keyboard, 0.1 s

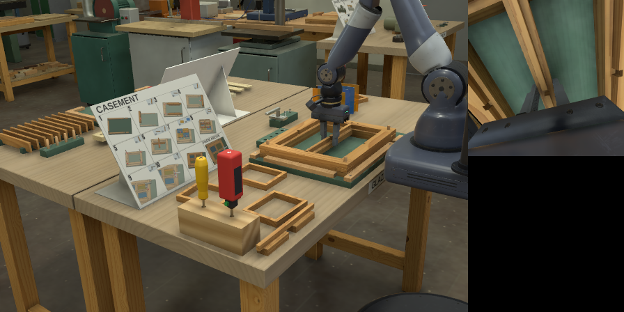R 283 598 1576, 0 100 0, -79 0 61, 29. Base. Camera 642, -2 38 93, 100 4 0

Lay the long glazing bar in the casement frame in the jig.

> x29
